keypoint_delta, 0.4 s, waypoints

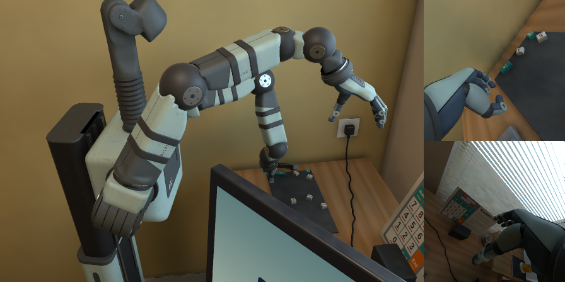R 291 501 802, 0 100 0, 99 0 -16, 81, tips 13 -10 103, 18 89 104, 3 90 105, -11 90 102. L 167 1021 1238, 2 100 0, -3 0 -100, 11, tips 15 -23 91, 14 -57 91, 6 -36 62, -8 -34 55. Base. Camera 1065, -3 56 83, 100 6 0

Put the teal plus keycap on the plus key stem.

R500500499499500501499500501 L545513561499501504504500494t500500500i500500500m500500500r500500500
